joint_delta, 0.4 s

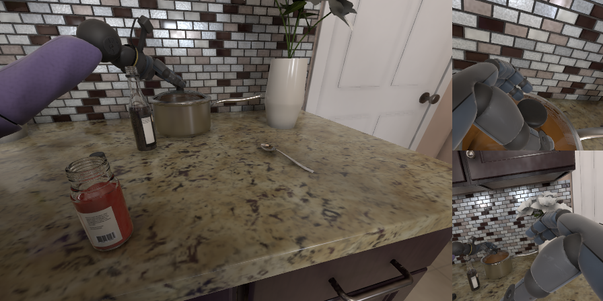R joints 64 40 -30 129 -105 57 -115, 423 -61 329, -9 85 -52, 88 31 36, 83, tips 17 -11 104, 26 92 107, 7 92 107. L joints 34 44 -3 96 31 -58 80, 635 454 141, 68 -46 -58, -58 -81 -4, 62, tips 18 0 106, 26 -78 106, 7 -78 106. Torso joints 345. Camera 234 48 187, 77 47 -43, 52 -86 0

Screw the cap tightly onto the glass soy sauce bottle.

L499503502503503497500516t499506500i500490500m500490500
